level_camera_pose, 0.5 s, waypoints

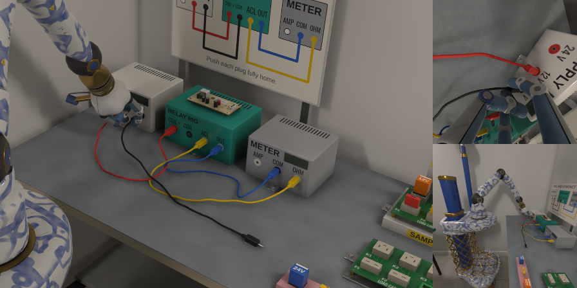R -165 819 1403, 30 85 44, 47 -53 70, 23, tips 0 27 108, 13 8 147, -14 8 147. Base. Camera 863, 3 53 85, 100 -6 0
R459705601530585544547447570023t500500500i500500500m500500500 B500500500

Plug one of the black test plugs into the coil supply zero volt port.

R459705601530585544547447570013i478489487m520489489
